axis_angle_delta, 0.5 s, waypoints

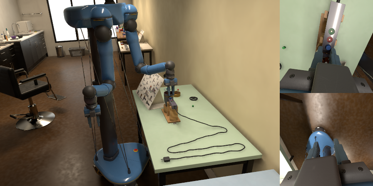R 133 -520 188, 0 0 -100, -82 -58 0, 40. L 472 50 196, 7 -12 -99, -85 -52 0, 22. Base. Camera 857 -1460 886, -36 84 -40, 93 38 -5

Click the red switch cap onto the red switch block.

right position: 0.0 0.0 0.0
left position: 3.3 12.1 3.5; rotation: 0.07 0.05 1.00 18.4; gripper: 3.2
base: 0.0 0.0 0.0
